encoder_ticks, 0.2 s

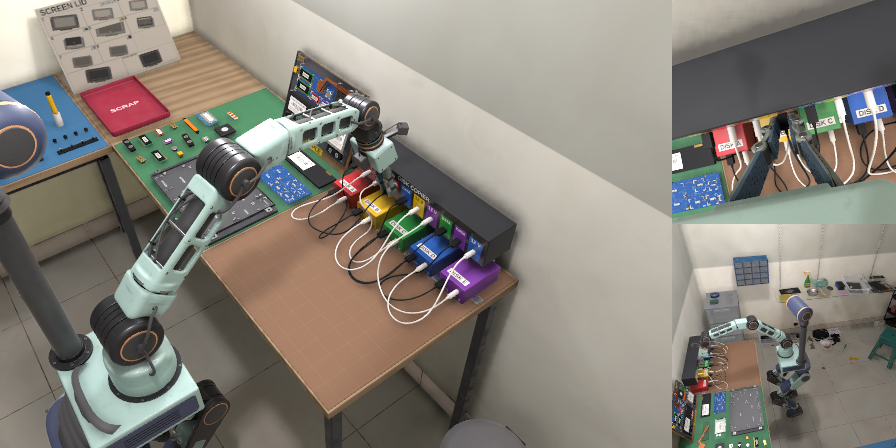R joints -2 42 8 60 -9 58 10, 739 70 131, 35 0 -94, 1 -100 0, 16. Torso joints 234. Base. Camera -32 -771 1082, 42 59 -69, 80 -59 -1
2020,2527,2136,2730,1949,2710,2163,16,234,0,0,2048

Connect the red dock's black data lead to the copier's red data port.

2021,2527,2136,2730,1949,2709,2162,27,234,0,0,2048
